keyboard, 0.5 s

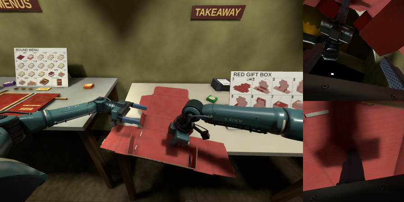R 92 437 309, -23 97 7, -17 3 -98, 0. L -48 339 397, 97 9 -22, 20 15 97, 110. Base. Head 17 34. Camera 454, 0 56 83, 100 0 0

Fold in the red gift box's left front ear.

L> d3 f8 s5
